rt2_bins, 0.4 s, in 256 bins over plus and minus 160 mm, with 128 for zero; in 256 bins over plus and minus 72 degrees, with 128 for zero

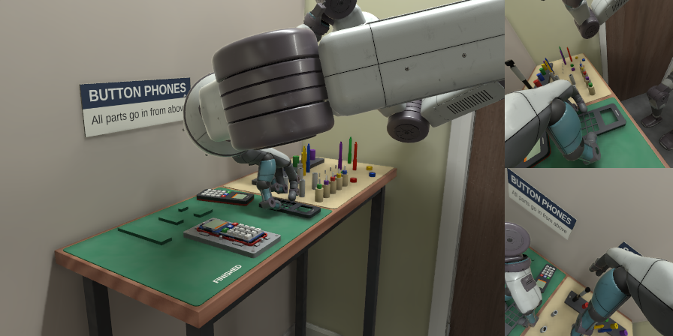R 711 -82 1058, 0 0 -100, 100 0 0, 119, tips 21 -14 152, 30 130 154, 6 130 155. L 645 54 815, -33 5 -94, 9 100 2, 31, tips 24 -23 137, 25 -93 137, 9 -55 80. Camera 254 901 1146, 47 -84 -25, -87 -49 -1

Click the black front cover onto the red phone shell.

0 128 128 128 128 128 128 0 128 128 128 128 128 128 128 128 128 128 138 141 128 129 147 220 128 128 128 128 128 128 128 127 127
